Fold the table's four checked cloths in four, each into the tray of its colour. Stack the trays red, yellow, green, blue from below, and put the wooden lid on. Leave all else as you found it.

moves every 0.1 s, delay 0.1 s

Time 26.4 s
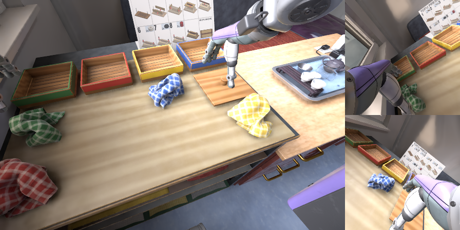C553 R532562336500600500461500592096t515488623i521606624m504606625r487607622e601484279 L413554312500600500539500408096t515512623i521394624m504394625r487393622e386540232 E477552

hold
B500498500
B500492500
B500484500
B500476500
B500470500
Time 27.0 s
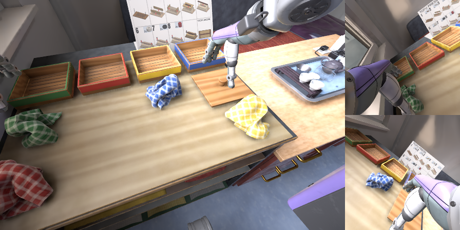C552 R532562336500600500461500592096t515488623i521606624m504606625r487607622e601484278 L413555312500600500539500408096t515512623i521394624m504394625r487393622e385540232 E477552

B500468499
B500467499
B500469500
B500474500
B500480500
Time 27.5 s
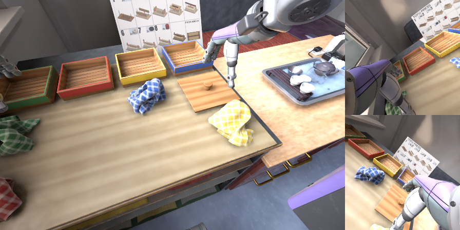C553 R532562336500600500461500592096t515488623i521606624m504606625r487607622e601484279 L413554312500600500539500408096t515512623i521394624m504394625r487393622e386540232 E477552

B500488500
hold
hold
hold
hold
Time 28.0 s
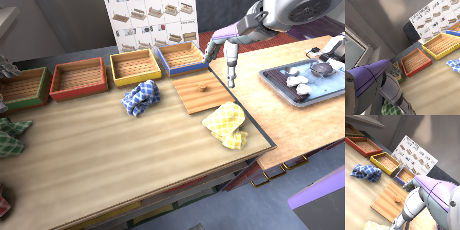C553 R532562336500600500461500592096t515488623i521606624m504606625r487607622e602484279 L413555312500600500539500408096t515512623i521394624m504394625r487393622e386540232 E477552

hold
hold
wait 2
E512499
E538497
E568494
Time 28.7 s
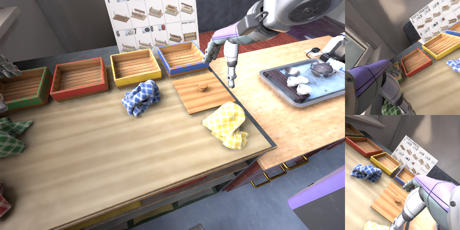C553 R532562336500600500462500592096t515488623i521606624m504606625r487607622e602484278 L413555312500600500538500408096t515512623i521394624m504394625r487393622e386540233 E477552

E586492
E581493
E556495
hold
hold
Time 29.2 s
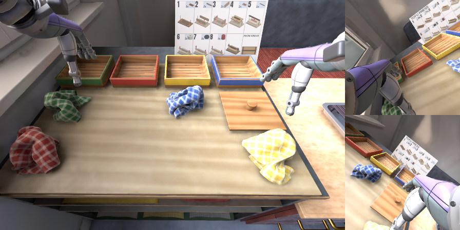C551 R567563317500600500497500600096t515488623i521606624m504606625r487607622e612484239 L448555337500600500503500400096t515512623i521394624m504394625r487393622e394541273 E498550

hold
hold
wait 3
Li499500500m500507500r500502500
Li497500500m500533494r500520501
Li495500500m501556473r501552487
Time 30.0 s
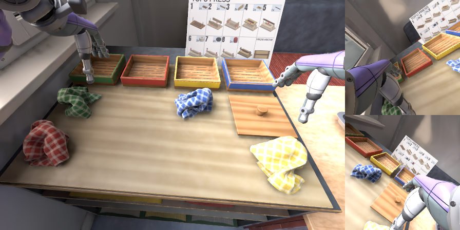C550 R571563314500600500501500600096t515488623i521606624m504606625r487607622e612484234 L452555339500600500499500400096t515512623i521394624m504395625r488393622e396541277 E500550

Li495500500m502552456r502563458
Lm502530460r502544447
Lm501509477r502516459
Lm501503491r501502485
Lm500500494r500500494
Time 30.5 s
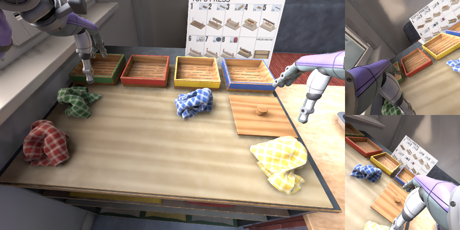C550 R571563314500600500501500600096t515488623i521606624m504606625r487607622e612484234 L452555339500600500499500400071t515512623i515395624m506456580r490460572e396541277 E500550

Lm500500496r500500497
hold
hold
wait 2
L509500503500503500500t500497501i500508502
L518501506500507500500t500492502i500514502
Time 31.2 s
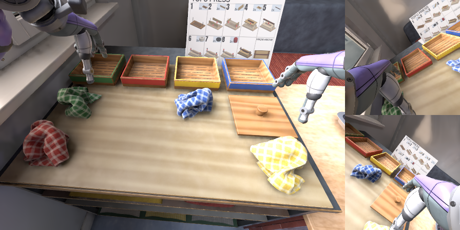C550 R571563314500600500501500600096t515488623i521606624m504606625r487607622e612484234 L452555339500600500499500400071t515512623i515395624m506457575r490460566e396541277 E500550

L529502509500512500500t500489501i500516501
L536503511500515500500t500488501i500512500
L539505512500516500500t500490500i500510500
L538507512500516500500t500490500i500505500
L536509512500516500500t500490500i500505500
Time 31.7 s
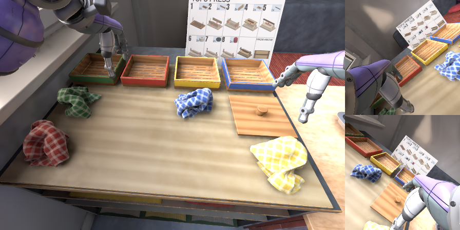C550 R571563314500600500501500600096t515488623i521606624m504606625r487607622e612484234 L467557344500600500478500402048t515498625i515414625m506457575r490460566e404543284 E500550

L534510512500516500500t500498500i500501500
L534512511501517499500t500491500i501512499m500500498r500500498
L532513511501517499500t500501500i500502500m500500499r500500499
L529515510500516500500t500498500m500500501e518503509
L528515510500516500500t500498499i499500500m500500501r500500501
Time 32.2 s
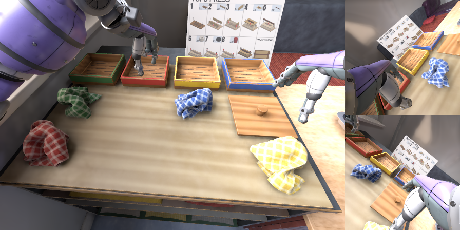C550 R571563314500600500501500600096t515488623i521606624m504606625r487607622e612484234 L485562350500600500450500413032t515488625i516424625m506457573r490460565e416546291 E500550

L527516510500516499500t500497499i500498500
L525518510500516499500i500499500
L524519510500516500500
L523520510501514500500
L521525509501511500500
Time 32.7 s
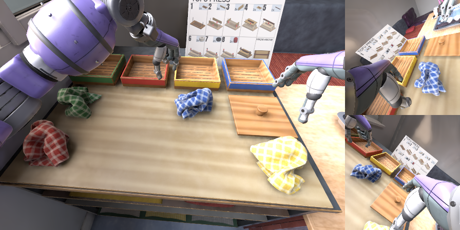C550 R571563314500600500501500600096t515488623i521606624m504606625r487607622e612484234 L498571355500600499428499431033t515486624i515420625m506457574r490460566e426548295 E500550

L519530508500507500500
L518536508500505499500
L517540508500504499500
L512536506501503500500
L508527504501502500500
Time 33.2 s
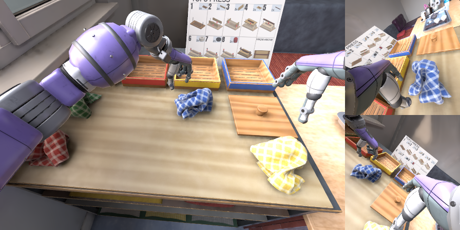C550 R571563314500600500501500600096t515488623i521606624m504606625r487607622e612484234 L509587359500600499419500442033t515486624i515420625m506457574r490460566e437554296 E500550

L504514502
L501505501
L500500500500500500500
hold
hold
L500502500
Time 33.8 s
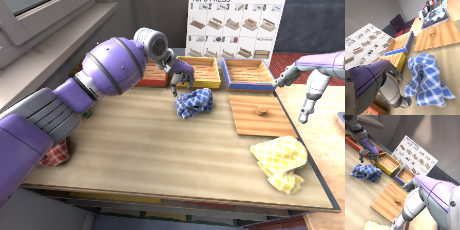C550 R571563314500600500501500600096t515488623i521606624m504606625r487607622e612484234 L511595360500600500418500443033t515486624i515420625m506457574r490460566e439557295 E500550

L500504500
L500506500
L500506500
L500507500
L500507500
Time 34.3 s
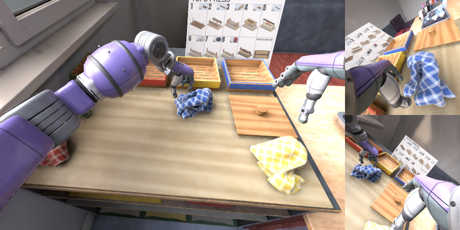C550 R571563314500600500501500600096t515488623i521606624m504606625r487607622e612484234 L511597360500600500418500443033t515486624i515420625m506457574r490460566e439558295 E500550

L500506500
L500506500
L500506500
L500506500
L500506500
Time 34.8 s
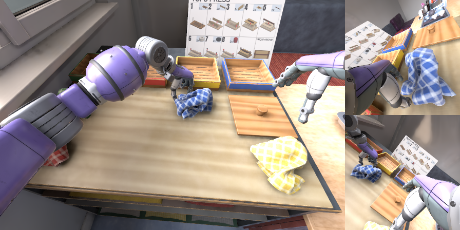C550 R571563314500600500501500600096t515488623i521606624m504606625r487607622e612484234 L511600360500600500418500443033t515486624i515420625m506457574r490460566e440560295 E500550

L500506500e499499500
L500506500
L499506501
L500507500
L500500500
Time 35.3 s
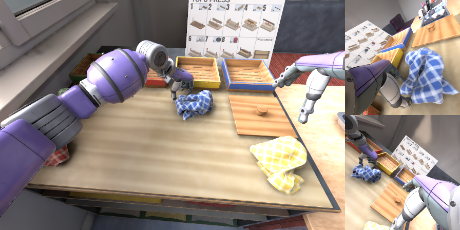C550 R571563315500600500501500600096t515488623i521606624m504606625r487607622e612485234 L511602361501600500418501443033t515487624i515421625m506457574r490460566e440560295 E500550

hold
Lt500500501i500499500
hold
hold
hold
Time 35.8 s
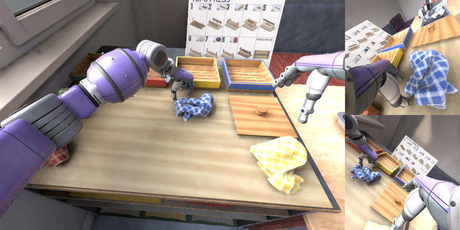C550 R571563315500600500501500600096t515488623i521606624m504606625r487607622e612485234 L511602360500600500418500443033t515487625i515420625m506457574r490460566e440560294 E500550

Lt500498500i500502500
L499501500t500495500i500505500
hold
Lt500495500i500505500
Lt500495499i500505500
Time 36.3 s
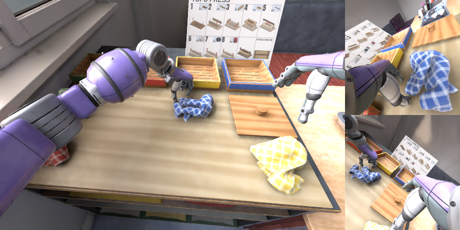C550 R571563315500600500501500600096t515488623i521606624m504606625r487607622e612485234 L511602360500600500418500443029t515484625i515424625m506457574r490460566e440560295 E500550

L500502500i500505500
Lt500495500i500505500
Lt500497500i500505500
Lt500497500i500505500
Lt500496500i500506500
Lt499496500i500506500
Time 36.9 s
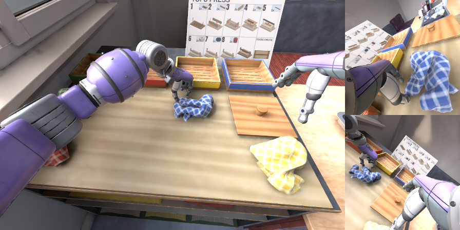C550 R571563315500600500501500600096t515488623i521606624m504606625r487607622e612485234 L511602360501600500418500443020t516478624i515428626m506457574r490460566e440560294 E500550

Lt499496500i500507499
Lt499496500i500507499
Lt500496500i500507500
Lt500496500
Lt500495500i500505500
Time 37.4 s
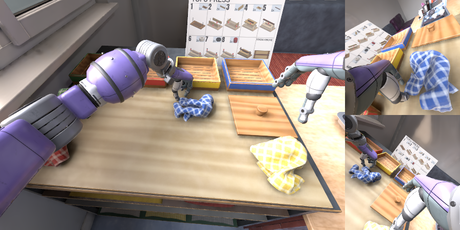C550 R571563315500600500501500600096t515488623i521606624m504606625r487607622e612485234 L511602360500600500418500443012t515473624i515435625m506457574r490460566e440560294 E500550

Lt500496500i501507500
Lt500496500i501508499
Lt500496500i501508499
Lt500496500i501508499
Lt500496500
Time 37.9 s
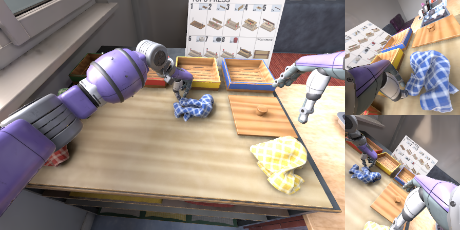C550 R571563315500600500501500600096t515488623i521606624m504606625r487607622e612485234 L511602361501600500418501443002t515466624i516442626m506457574r490460566e440560294 E500550

Lt500495500i501506500
Lt500495500i501506499
Lt500495500i501506499
Lt500495500i501506498
L500502500t500494500
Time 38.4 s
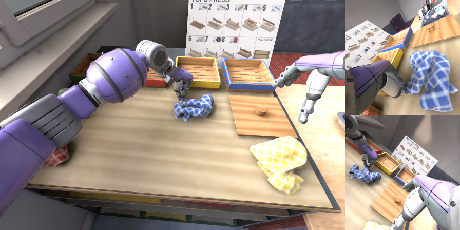C550 R571563315500600500501500600096t515488623i521606624m504606625r487607622e612485234 L511602360500600500418500443000t515461625i517448626m506457574r490460566e440560294 E500550

Lt500494500
L500502500t500493499i500503499
Lt502483493i503515494m500500499r500500499
Lt504466483i507532483m500500497r500500497
Lt506455473i509543471
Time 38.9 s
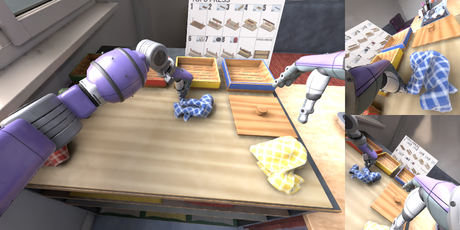C550 R571563315500600500501500600096t515488623i521606624m504606625r487607622e612485234 L511602360500600500418500443000t515458626i517447626m506457574r490460566e440560295 E500550

Lm500500497r500500497
Lm500500497r500500497
Lt512467480i506525480m500500497
Li505522482m500500497r500500497
L500498500i505522483m500500497r500499497
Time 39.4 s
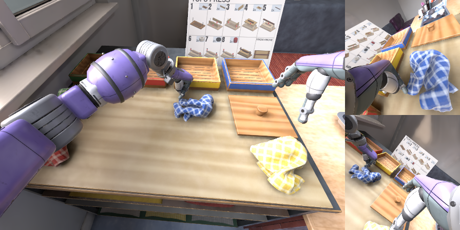C550 R571563315500600500501500600096t515488623i521606624m504606625r487607622e612485234 L511603360500600500418500443000t508445620i520466618m506454570r490460561e440560294 E500550

L500495499t512475483i504519486m500500497
L500490499t512478485i504517488m500500497r500499498
L500486498t507513505i497485506m500502500r500499501
L500483498m501504501r500500504
L500482498t506513505i498485506m501504503r500501506
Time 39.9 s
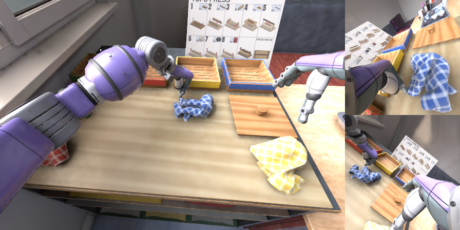C550 R571563315500600500501500600096t515488623i521606624m504606625r487607622e612485234 L511599360500600500418500443000t508445619i519463620m506452568r490459558e439559295 E500550

L500483498t509485492i503512493m500501498r500500499
L500488498t508492497i502505498m500500497
L500492499t507502501i501496501r500500497
Lt505507504i499490504m500500497r500499497
Li498490503m500501498r500499499
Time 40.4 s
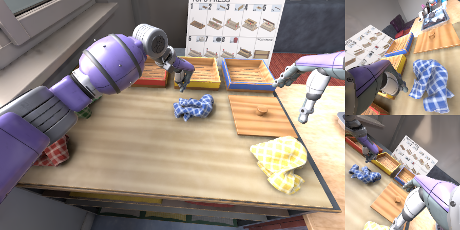C550 R571563315500600500501500600096t515488623i521606624m504606625r487607622e612485234 L511592359500600500418500443000t509447619i520462620m506455568r490459559e438556296 E500550

L500500500i499493502m500501499r500499500
Lt504504502m500501501r500500502
Lt502505502i501495502m500501501
Lt500516505i501481507m500504509r500501501
Lt499532506i502459508m499497532r500501502
